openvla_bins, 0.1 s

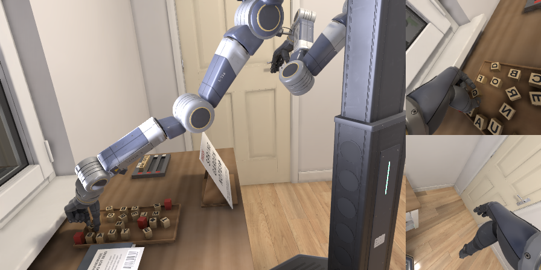R 348 -280 1287, 11 93 34, -46 -26 85, 96, tips 15 -12 123, 21 106 124, 4 106 125, -13 107 122, -28 104 102. L -332 270 879, 10 93 34, 78 14 -61, 13, tips 15 -27 124, 15 -67 126, 6 -43 74, -10 -40 66, -21 -39 59. Base. Camera 550, -10 -93 -34

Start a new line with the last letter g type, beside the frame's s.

128 128 128 128 128 128 255 128 128 128 128 128 128 128 128 128 128 128 128 128 128 128 128 128 128 128 128 128 27 128 127 129 128 132 128 128 128 128 128 128 128 128 128 128 128 128 128
